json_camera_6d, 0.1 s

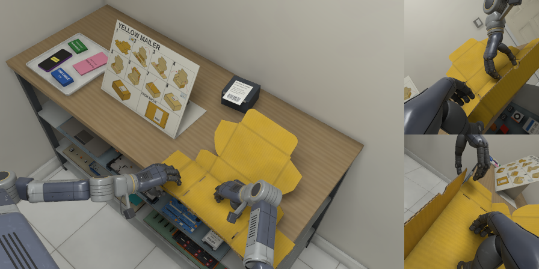R 85 236 1255, 0 62 79, -69 -57 45, 65, tips 16 6 124, 21 86 125, 5 86 125, -13 87 122, -27 89 109. L -104 173 1252, 43 38 82, -78 62 12, 47, tips 16 -16 124, 21 -78 125, 4 -78 125, -12 -78 122, -28 -80 109. Base. Camera 2011, 0 -63 -78
{"right": {"position": [0.085, 0.236, 1.255], "rotation": [-0.727, 0.542, -0.421, -0.686, -0.571, 0.451], "gripper": 0.065, "thumb": [0.016, 0.006, 0.124], "index": [0.021, 0.086, 0.125], "middle": [0.005, 0.086, 0.125], "ring": [-0.013, 0.087, 0.122], "little": [-0.027, 0.089, 0.109]}, "left": {"position": [-0.104, 0.173, 1.252], "rotation": [0.466, 0.688, -0.556, -0.776, 0.620, 0.118], "gripper": 0.047, "thumb": [0.016, -0.016, 0.124], "index": [0.021, -0.078, 0.125], "middle": [0.004, -0.078, 0.125], "ring": [-0.012, -0.078, 0.122], "little": [-0.028, -0.080, 0.109]}, "base": [0.000, 0.000, 0.000]}

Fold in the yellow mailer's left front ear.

{"right": {"position": [0.086, 0.248, 1.266], "rotation": [-0.735, 0.527, -0.426, -0.678, -0.571, 0.462], "gripper": 0.062, "thumb": [0.023, 0.010, 0.125], "index": [0.021, 0.086, 0.125], "middle": [0.004, 0.087, 0.126], "ring": [-0.013, 0.087, 0.122], "little": [-0.027, 0.089, 0.109]}, "left": {"position": [-0.118, 0.165, 1.264], "rotation": [0.467, 0.689, -0.554, -0.781, 0.615, 0.108], "gripper": 0.046, "thumb": [0.015, -0.016, 0.124], "index": [0.021, -0.078, 0.125], "middle": [0.004, -0.078, 0.125], "ring": [-0.012, -0.078, 0.122], "little": [-0.028, -0.080, 0.109]}, "base": [0.000, 0.000, 0.000]}
